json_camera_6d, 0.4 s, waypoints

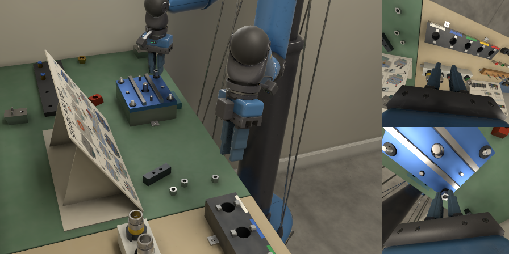R -113 -192 1575, -4 82 58, -95 -20 22, 16. L 85 51 988, -13 93 35, 49 36 -79, 24. Base. Camera 1711, 4 -82 -58
{"right": {"position": [-0.113, -0.192, 1.575], "rotation": [-0.299, 0.541, -0.786, -0.953, -0.205, 0.222], "gripper": 0.016}, "left": {"position": [0.085, 0.051, 0.988], "rotation": [0.863, -0.069, 0.500, 0.488, 0.364, -0.793], "gripper": 0.024}, "base": [0.000, 0.000, 0.000]}

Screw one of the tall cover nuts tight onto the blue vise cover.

{"right": {"position": [-0.114, -0.191, 1.574], "rotation": [-0.296, 0.540, -0.788, -0.954, -0.203, 0.219], "gripper": 0.027}, "left": {"position": [0.085, 0.051, 0.988], "rotation": [0.864, -0.070, 0.499, 0.488, 0.364, -0.793], "gripper": 0.024}, "base": [0.000, 0.000, 0.000]}
